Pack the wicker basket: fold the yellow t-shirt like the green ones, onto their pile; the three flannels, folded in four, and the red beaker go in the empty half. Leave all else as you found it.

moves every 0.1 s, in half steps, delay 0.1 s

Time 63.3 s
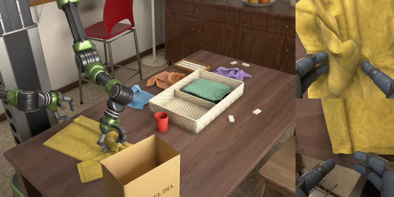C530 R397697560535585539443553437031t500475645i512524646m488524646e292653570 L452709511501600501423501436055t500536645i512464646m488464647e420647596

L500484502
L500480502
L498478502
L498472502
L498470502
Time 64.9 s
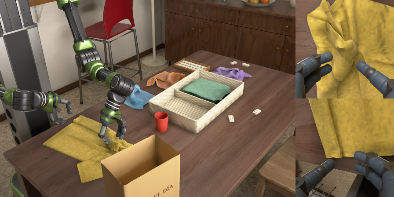C530 R394695547531589532435545439031t500475645i512524646m488524646e299654572 L454698510501600501425501433039t500528645i512472646m488472646e421646594

R494478392484516524500 L521460490498490500500t500496500i500503500m500504500
R502480393484516524500 L521464490500490500500t500488497i500510498m500510498
R508484397484518524500 L523466490500490500500t500498500i500502500m500502500
R515488402484518524500 L523470490500490500500t500505502i500498501m500497501
R521490408484518522500 L523474492500490500500
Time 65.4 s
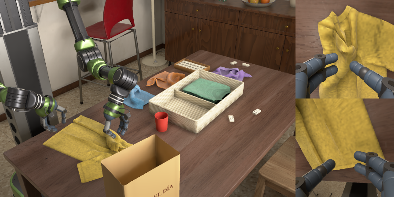C530 R393691527520596521423529443031t500475645i512524646m488524646e309657566 L458691508501600500430501429018t500516643i512481645m488482645e423644592

R528492411486518517500 L521478492500492500500
R534496412487518513500 L521478492498494500500
R540496412489518511500 L521480492498494500500t500501500
R546498411491518509500 L521482492500494500500
R554498411491518509500 L523484492500494500500
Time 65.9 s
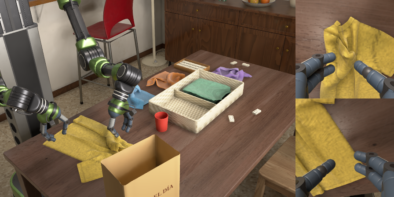C530 R398690508510599511414514451031t500475645i512524646m488524646e320659554 L463686506500600500434500425031t500525646i512476646m488476647e426642590

R560498410491518509500 L523484492500494500500
R566498411491518509500 L524486494500494500500
R570496413491518509500 L522488494500494500500
R571498421493516509500 L522488494500494500500
R568496431493514507500 L518492494
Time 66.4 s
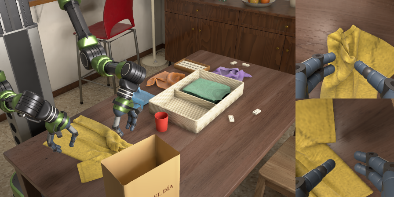C530 R410691488504600504408505462031t500475645i512524646m488524646e334657540 L468684504500600500437500422032t500525646i512476646m488476647e429639588

R557498446494512505500 L514496497500496500500
R543496462494508503500 L510496499
R526498477
hold
R504498500498502500500 L500498502
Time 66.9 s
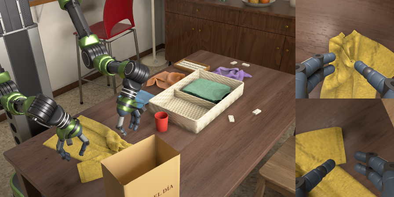C530 R421690477500600501405500469031t500475645i512524646m488524646e344654531 L471683503500600500439500421032t500525646i512476646m488476647e431637586

hold
hold
R498498502
R498502500 L494500503t500507500i500493500m500493500
R500506498 L488502505
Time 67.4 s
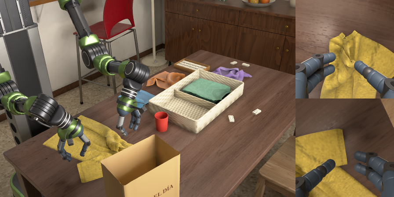C530 R422690477500600500405500470031t500475645i512524646m488524646e344653531 L471683503500600500439500421032t500525646i512476646m488476647e431637586

R502514496 L477506508500504500500
R504522496500498500500 L467508511500506500500
R505530493 L457514514500510500500
R507536491 L451520517500510500500
R507538489500498500500 L451524517500512500500
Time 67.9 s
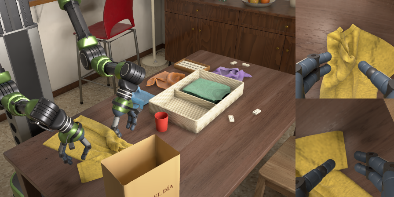C530 R423694475500600500405500469031t500475645i512524646m488524646e345653530 L466685504500600500436500423045t500532646i512469646m488469647e428640588

R505538489 L455528516500512500500
R505536491500496498500 L461530514500514500500
R503536494 L465534513500512500500
R504536496 L475534510500512500500
R502534498500498500500 L483536508500510500500
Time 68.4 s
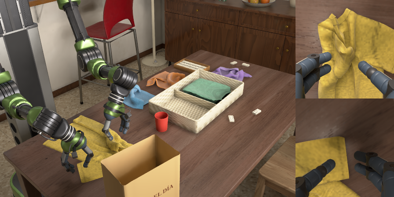C530 R424702473500600500405500467031t500475645i512524646m488524646e346653529 L458691507500600500430500429045t500532646i512469646m488469647e423644592

R500532500 L490538505500510500500
R500530500 L494540503
R498528502 L498542502
R500524502 L498542502
R498520502 L500536502
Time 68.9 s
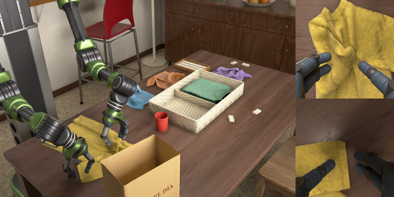C530 R424710473500600500406500467031t500475645i512524646m488524646e346652528 L456700508500600500426501432045t500532646i512469646m488469647e422645593

R498514502 L498530502
R498508500 L500520502
hold
hold
hold
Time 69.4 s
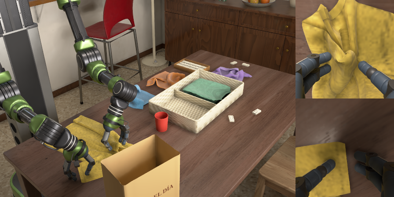C530 R424712473501600500406501467031t500475645i512524646m488524646e346652528 L456704508500600500426500432045t500532646i512469646m488469647e422645593

hold
R500502502 Lt500499500m500501500
Rt500504500i500495500m500496500 L500502500t500495500i500504500m500505500
R504502504 L502504500
R504502504t500504500i500495500m500496500 L504506498t500495500i500505500m500505500
R507502505t500504500i500495500m500496500 L504506498t500495500i500504500m500505500
R507500505t500504500i500495500m500496500 Lt500495500i500504500m500505500
R507500505t500503501i500495500m500496500 Lt500495500i500504500m500505500
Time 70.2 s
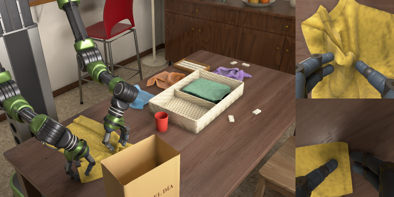C530 R425712473501600500406501467021t500480645i512518646m488519646e347652528 L457705507500600500426500432034t500526646i512474646m488475647e423644592

R507500505t500503501i500495500m500496500 Lt500495500i500504500m500505500
R507500505t500503501i500495500m500496500 Lt500495500i500504500m500505500
R507502505t500504500i500495500m500496500 Lt500495500i500504500m500505500
R507502505t500504500i500495500m500495500 Lt500494500i500504500m500505500
R507502505t500504500i500495500m500495500 Lt500495500i500504500m500505500
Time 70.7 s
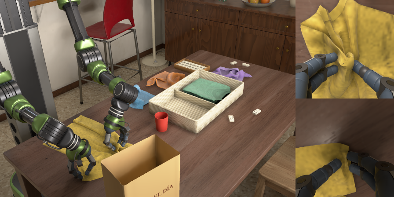C530 R427711474501600500406501467009t500486645i512512647m488513646e347652528 L457706507500600500426500432020t500518646i512480646m488483647e423644592

R507502505t500504501i500494500m500495500 Lt500494500i500504500m500505500
Rt500504501i500494500m500495500 Lt500494500i500504500m500505500
Rt500504500i500494499m500495500 Lt500494500i500504500m500505500
Rt500505500i500494499m500495500 Lt500494500i500504500m500506500
Rt500501500m500495500 Lt500494499i500505500m500506499
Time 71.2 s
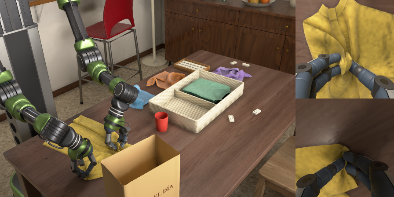C530 R428711474501600500406501467000t500492646i512505647m488507647e348652528 L457706507500600500426500432005t500509646i512486646m488489647e423644592

Ri500497499 Lt500494499i500505500m500506499
Rt500513494i500488494m500490495 Lt500496499i500505500m500507499
Rt500524487i500480489m500482490 Lt500498499i500506500m500503499
Rt500531479i500474484m500476485 Li500507499
Rm500477486 Li500508499
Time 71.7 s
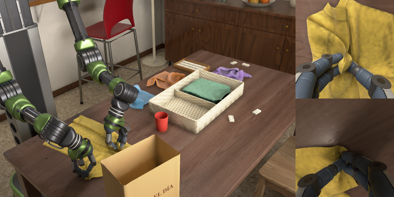C530 R428711474501600500406501467000t500494645i512504647m488503647e348652528 L457706507500600500426500432000t500508647i512489648m488491648e423644592

Rt500527481m500479487 Li500508499
Rt500525483i500476486 Li500508499
Lt500490496i500508496m500508497
Lt500478489i500516491m500517492
Ri500478487 Lt500469480i500524485m500525486
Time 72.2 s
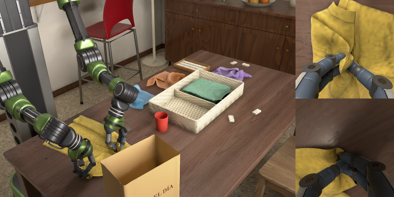C530 R428712474500600500406500467000t500499643i512501646m488500645e348652528 L457706507500600500426500432000t500509647i512493649m488492648e423644592

Lt500468478i500527484m500526485
hold
Li500526485m500525486
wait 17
R500494502t500523484m500481489
R500488502t500512491i500490493m500492494
R500484502t500490500i500511499m500512500
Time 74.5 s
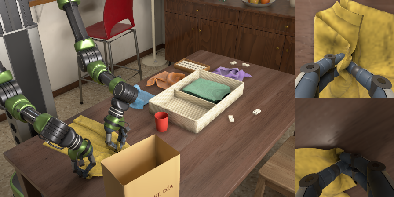C530 R428712474500600500406500467000t500499643i512500646m488500645e348652528 L457706507500600500426501432000t500506646i512493647m488493647e423644592

R502482502t500478503i500527501m500527502
R502484502t500475504
R504486504t500480503i500519502m500519502
R504490504
R504492504t500495500i500504500
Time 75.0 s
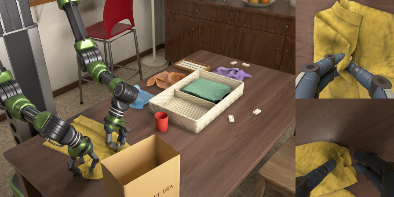C530 R429709475500600500406500467033t500475646i512525647m488525647e348652528 L457706507500600500426501432000t500506646i512493647m488493647e423644592

R504496504
R504496504
R504498504
hold
hold
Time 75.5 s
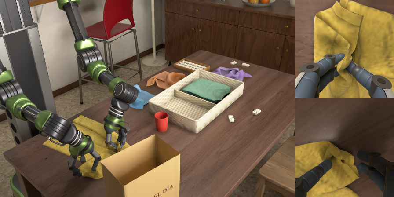C530 R430708475500600500406500467042t500470646i512529647m488529647e349651528 L457706507500600500426501432000t500506646i512493647m488493647e423644592

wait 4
R500496502498496500500
R500494502498490500500
R502490500500482500500
R502488498500476500500
R502486498500470500500
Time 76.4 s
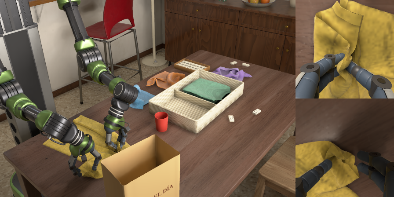C530 R430708475500600500407500463042t500470646i512529647m488529647e350651527 L457706507500600500426501432000t500506646i512493647m488493647e423644592

R502486498500466500500
R502488498500462500500
R502492500500462500500
R502496498500462500500
R502500500500462500500
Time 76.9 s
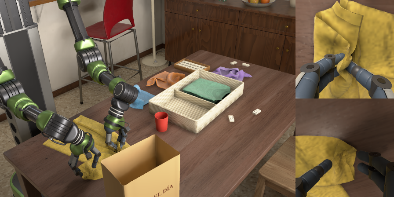C530 R431705474500600500419500442042t500470646i512529647m488529647e353649523 L457706507500600500426501432000t500506646i512493647m488493647e423644592

R504504500500460500500
R504506500500462500500
R502512502500470500500
R500514502500480500500
R498520502
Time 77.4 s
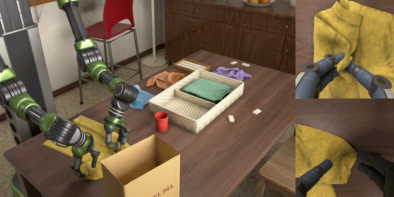C530 R432707474500600500437500422042t500470646i512529647m488529647e357645520 L457706507500600500426501432000t500506646i512493647m488493647e423644592

R498522502
R498522500500498500500
R500516500
R500510500
hold
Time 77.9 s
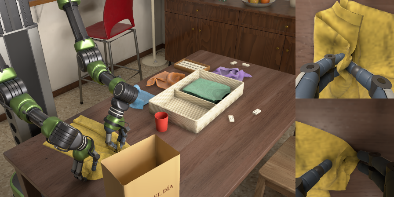C530 R431711474500600500441500419042t500470646i512529647m488529647e358645519 L457706507500600500426501432000t500506646i512493647m488493647e423644592

hold
hold
R498500504t500505500i500495500m500494500
hold
R500500504t500505500i500495500m500494500
R500500504t500505500i500495500m500494500
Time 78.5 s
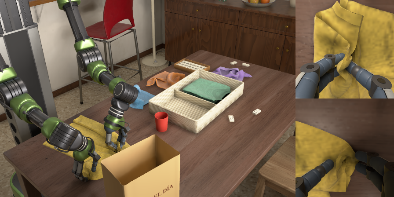C530 R432711474500600500441500419034t500474645i512525647m488524647e358644519 L457706507500600500426501432000t500506646i512493647m488493647e423644592

R500500504t500505500i500495500m500494500
R500500504t500505500i500495500m500494500
R500500504t500505500i500495500m500494500
R501500506t500505500i500495500m500494500
Rt500505500i500495500m500494500
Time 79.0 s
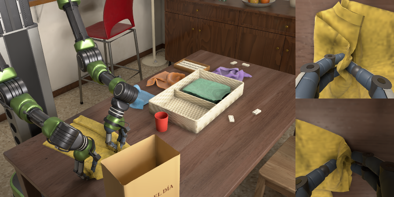C530 R432711475500600500441500419018t500481645i512518647m488515647e358645519 L457706507500600500426500432000t500506646i512493647m488493647e423644592

R501500506t500505500i500495500m500494500
Rt500505500i500495500m500494499
R500500504t500504500i500495500m500494499
R500500504t500505500i500494500m500494500
R502500504t500504500i500494500m500495500
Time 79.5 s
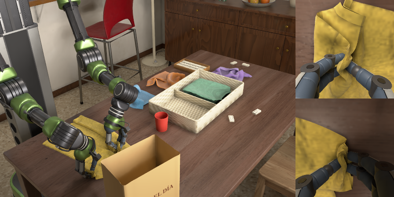C530 R432711475500600500441500419005t500487645i512511647m488508647e358645519 L457706507500600500426500432000t500506646i512493647m488493647e423644592

Rt500505500i500494500m500495500
Rt500505500i500493499m500494499
Rt500501500i500493499
R498502502t500502499i500496498m500496498
Rt500514493i500488494m500488494
Rt500525486i500480489m500479489
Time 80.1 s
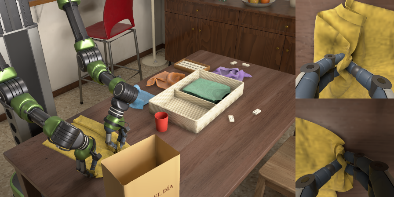C530 R433711475500600500441500419000t500489646i512507648m488505648e358645519 L457706507500600500426501432000t500506646i512493647m488493647e423644592

Rt500532480i500474485m500474484
Rt500530481
Rm500475485
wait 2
L500494502500498500500
R498498502 L500488504
R498496500500502500500 L505480506500496500500
R496494500 L507474509498494500500
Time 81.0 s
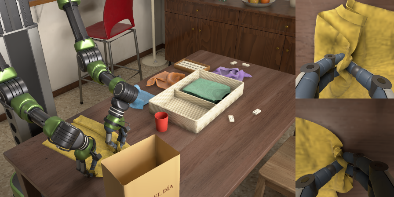C530 R433711475500600500441500419000t500491645i512505647m488503647e358645519 L457705507500600500427501432000t500506646i512493647m488493647e423644592

R494492499500504500500 L511468513498492500500
R492492497 L516468519500492500500
R491490495 L520468522500492500500
R489490493500502500500 L523472526500494500500
R489490493500504500500 L525474528500494500500
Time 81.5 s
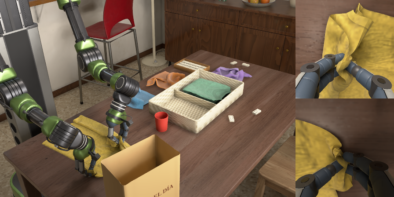C530 R432710475500600500439500421000t500491645i512505647m488503647e357645519 L460700510500600500430500429000t500506646i512493647m488493647e423645594

R487490493 L527478532500494500500
R487490493 L527480532500494500500
R487492493500502500500 L529484531500494500500
R487492491 L529484531500494500500
R487492491500502500500 L529488531502494500500
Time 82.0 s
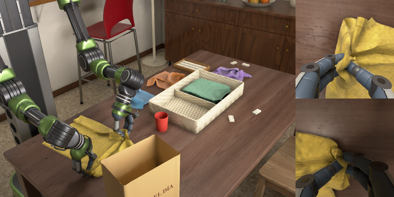C530 R429709473500600500438500422000t500491645i512505647m488503647e356646519 L465695516500600500433500426000t500506645i512494647m488493647e424646597

R487492491 L529490533502494500500
R487492493498502500500 L529494533500494500500
R487492493 L529496535500494500500
R487492491500502500500 L531498535500494500500
R487492491500504500500 L531500533
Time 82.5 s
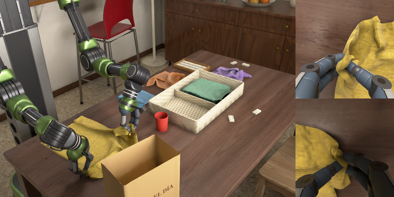C530 R427708471500600500437500423000t500491645i512505647m488503647e355646519 L472694522500600500437500423000t500506645i512494647m488493647e426647600

R487494491 L531502533500494500500
R487494493 L529504531500494500500
R487494493500502500500 L529506533500494498500
R487494493 L529510531500494498500
R487496491500504500500 L527514532500494500500
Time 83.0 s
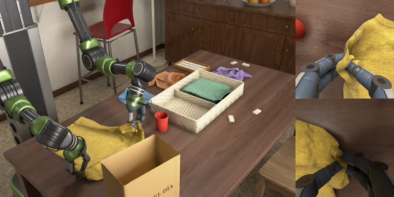C530 R425706469500600500435500424000t500491645i512505647m488503647e354647519 L478695528500600500440500420000t500506645i512494647m488493647e428648603

R487498491 L527520530500492500500
R489498493500504500500 L523524526500492500500
R491498495 L518526522500492500500
R494500497500502500500 L514526517500492500500
R494500499500502500500 L509524511
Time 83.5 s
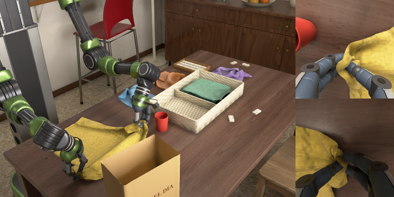C530 R422706467500600500433500425000t500491645i512505647m488503647e352647519 L484699534500600500444500417000t500506645i512494647m488493647e429648606

L505520508500496498500
hold
L500504502500498498500
hold
hold
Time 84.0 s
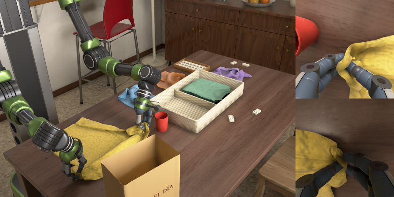C530 R422706467500600500433500426000t500491645i512505647m488503647e352647519 L485703535501600500447500416000t500506645i512494647m488493647e428648607

L498498502
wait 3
L498496500502500498500
L498492498504502496500
R500500500 L493488495507502491500
L491484491511502487500
R500500500 L485484485513504485500
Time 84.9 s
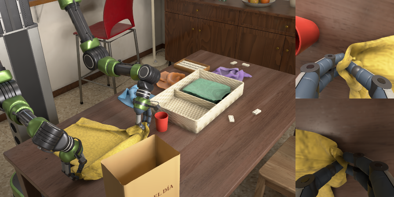C530 R422706467500600500433500426000t500491645i512505647m488503647e352647519 L485702535503600502446503416000t500506645i512494647m488493647e428649606

R500500500 L480484480514504483500
R500500500 L478486476514504483500
R502502500 L475488472513504485500
L475490470511504487500
R502502500 L475494470509504487500
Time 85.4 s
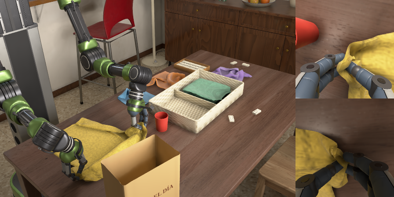C530 R422707467500600500433500426000t500491645i512505647m488503647e353647518 L481699530515598512445518418000t500506645i512494647m488493647e424648602

R502500500 L475496470509502487500
R502500500 L475498470509502487500
R504500502 L473498470509502489500
L473498472509504489500t500470480
R504500500 L475500472507504489500
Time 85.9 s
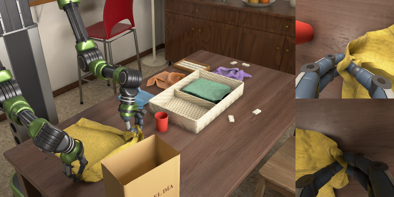C530 R423707466500600500433500426000t500491645i512505647m488503647e353646518 L477698525523596517445527421000t500506645i512494647m488493647e422648599

R502500500 L475502472507504489500
R502502500 L475502472507502489500
R502502502 L475502470507502491500
R502502502 L475504472507502491500
R502500500 L475504472507502489500
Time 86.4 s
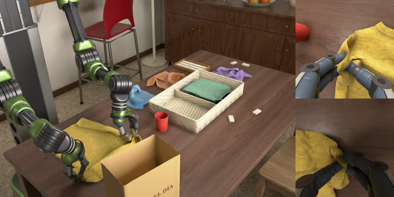C530 R424708466500600500433500426000t500491645i512505647m488503647e354646517 L472699519530593522446536424000t500506645i512494647m488493647e420646594

R502500500 L475508472509502489500
R502500500 L475508472509504489500
R502502502 L475508472509504489500
R502502502 L477508472509504489500
R502500502 L477512472509502487500
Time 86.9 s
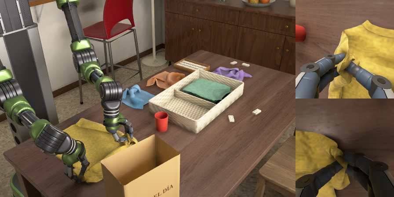C530 R424709466500600500433500426000t500491645i512505647m488503647e354645517 L467700513538589527448544427000t500506645i512494647m488493647e418644589

R502500500 L477514474511502487500
R502500500 L477516474511502485500
R502500500 L478518476511504485500
L482518482513504485500
R502498502 L485518487513506485500
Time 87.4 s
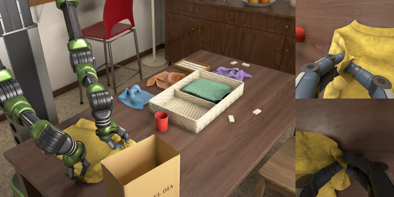C530 R425709466500600500433500426000t500491645i512505647m488503647e355645516 L463704507546582533451555432000t500506645i512494647m488493647e415640582

L489514491511504487500
L494512497507504489500
R500498502 L498506498
hold
L498500502
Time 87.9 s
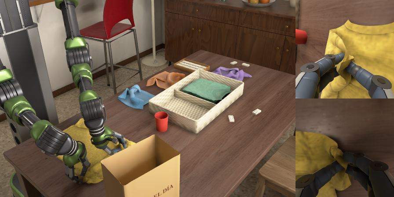C530 R425709466500600500433500426000t500491645i512505647m488503647e355645516 L461707505554575537455563437000t500506645i512494647m488493647e413637577

hold
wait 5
L500496504t500474483i500522487m500522488
L500494502t500491493i500506494m500506495
L500492502t500513499i500488499m500488499
L498490500t500521501i500481500m500481500
